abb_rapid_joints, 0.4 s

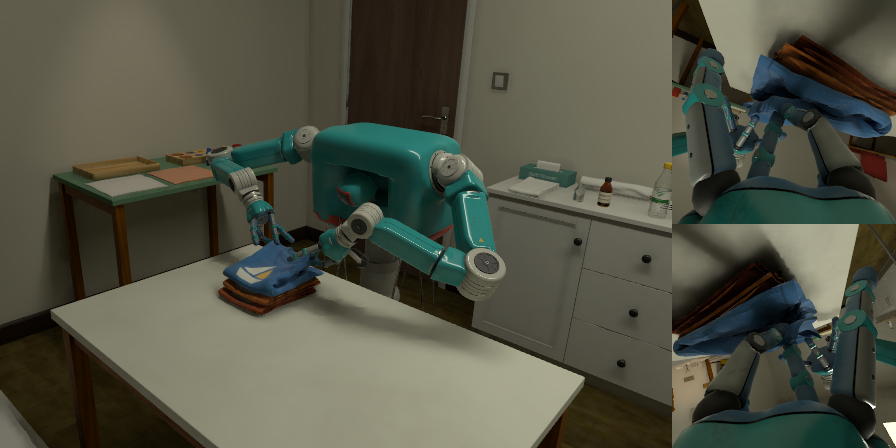R joints 46 66 -50 132 87 -47 -38, 354 -111 100, 8 74 -67, -27 66 70, 0, tips 0 -7 126, 82 0 119, 0 6 128, -75 0 122. L joints 42 46 -40 127 -103 65 145, 362 60 98, 6 -72 -69, 32 67 -67, 0, tips 0 5 125, 76 0 122, 0 -7 128, -76 0 122. Torso joints 373. Base. Camera 1292 971 655, -70 -63 -33, -68 73 3
T_ROB_R: MoveAbsJ [45.8,65.6,-50.3,131.6,87.4,-46.6,-38.3], vmax, fine, tool0;
T_ROB_R: g_MoveTo 0.3;
T_ROB_R: Set_thumb [0.0,-7.4,126.1];
T_ROB_R: Set_index [82.2,0.0,119.3];
T_ROB_R: Set_middle [0.0,6.3,127.8];
T_ROB_R: Set_ring [-75.3,0.0,121.6];
T_ROB_L: MoveAbsJ [41.6,46.0,-40.4,127.3,-103.4,65.3,144.8], vmax, fine, tool0;
T_ROB_L: g_MoveTo 0.0;
T_ROB_L: Set_thumb [0.0,4.8,124.9];
T_ROB_L: Set_index [75.7,0.0,122.0];
T_ROB_L: Set_middle [0.0,-7.4,128.0];
T_ROB_L: Set_ring [-75.5,0.0,122.1];
Set_torso [372.5];
Set_base [0.0,0.0,0.0];

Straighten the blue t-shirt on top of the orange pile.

T_ROB_R: MoveAbsJ [45.1,65.4,-50.7,131.6,86.5,-46.0,-39.2], vmax, fine, tool0;
T_ROB_R: g_MoveTo 0.0;
T_ROB_R: Set_thumb [0.0,15.5,111.8];
T_ROB_R: Set_index [84.7,0.0,117.4];
T_ROB_R: Set_middle [0.0,-27.0,106.7];
T_ROB_R: Set_ring [-75.4,0.0,121.5];
T_ROB_L: MoveAbsJ [40.9,45.9,-40.9,127.2,-104.0,64.8,144.2], vmax, fine, tool0;
T_ROB_L: Set_thumb [0.0,-15.8,111.1];
T_ROB_L: Set_index [76.2,0.0,121.5];
T_ROB_L: Set_middle [0.0,26.0,106.0];
T_ROB_L: Set_ring [-75.4,0.0,122.2];
